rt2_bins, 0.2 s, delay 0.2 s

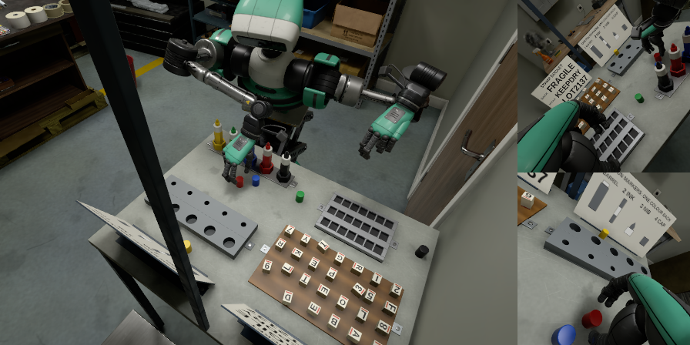R 523 91 911, 0 0 -100, 94 -34 0, 42, tips 15 18 124, 24 75 125, 7 76 125, -10 40 66, -22 39 59. L 386 440 1062, 0 0 -100, -91 42 0, 47, tips 15 -16 125, 24 -78 126, 7 -77 125, -10 -40 66, -21 -39 60. Base. Camera 1084 399 1639, -61 -26 -75, -43 90 3

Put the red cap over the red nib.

0 128 128 127 128 128 128 149 128 130 128 128 126 128 128 126 128 128 128 128 128 128 128 128 128 128 128 128 128 132 128 128 128 128 128 128 128 128 128 128 128 128 128 128 128 128 128 128
